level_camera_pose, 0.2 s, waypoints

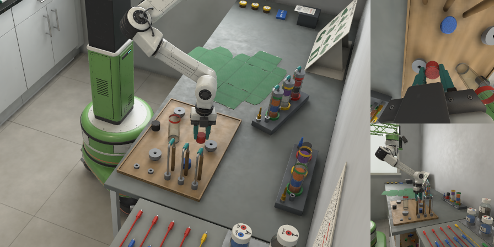R 131 1230 1369, 0 100 0, -100 0 -4, 35. Base. Camera 2121, 4 65 76, 100 -6 0
R533808592500600500400500496035 B500500500

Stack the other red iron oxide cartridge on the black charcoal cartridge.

R547801591500600500400500498030 B501500500
